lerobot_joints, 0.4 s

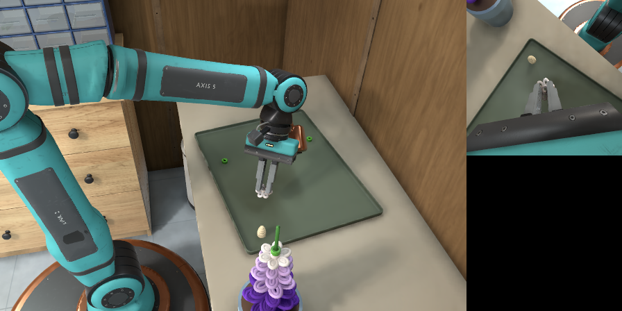R joints 0 -12 123 -18 87 -42, 445 -69 79, -29 -30 -91, -71 70 -1, 13. Camera 129 -660 785, 28 68 -67, 93 -38 -1
{"j1.pos": 0.1, "j2.pos": -12.5, "j3.pos": 122.7, "j4.pos": -17.8, "j5.pos": 87.4, "j6.pos": -41.9, "grip.pos": 12}

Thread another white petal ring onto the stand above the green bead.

{"j1.pos": 9.0, "j2.pos": -16.3, "j3.pos": 116.4, "j4.pos": -20.5, "j5.pos": 94.4, "j6.pos": -53.3, "grip.pos": 11}
